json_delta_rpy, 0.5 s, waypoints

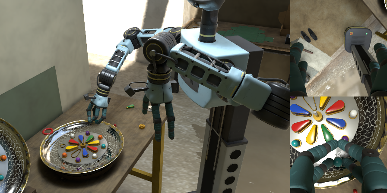R 499 -191 142, 39 17 -90, 39 -92 -1, 0, tips 18 -7 131, 19 5 131, -19 14 131, -19 -17 131. L 353 324 457, 0 0 -100, 0 -100 0, 112, tips 19 66 131, 19 -66 131, -19 -66 131, -19 66 131. Base. Camera 567 944 919, -24 -83 -50, -96 27 1

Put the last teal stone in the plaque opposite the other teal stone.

{"right": {"position": {"x": 152.5, "y": 50.2, "z": -23.4}, "rotation": {"roll": 0.0, "pitch": -0.8, "yaw": -30.7}, "thumb": {"thumb_x": 0.0, "thumb_y": 3.0, "thumb_z": -0.8}, "index": {"index_x": 0.0, "index_y": -4.9, "index_z": -2.0}, "middle": {"middle_x": 0.0, "middle_y": -3.6, "middle_z": -1.3}, "ring": {"ring_x": 0.0, "ring_y": 3.7, "ring_z": -1.3}}, "left": {"position": {"x": 0.0, "y": 0.6, "z": -0.2}, "rotation": {"roll": -0.1, "pitch": 0.0, "yaw": 0.0}}}
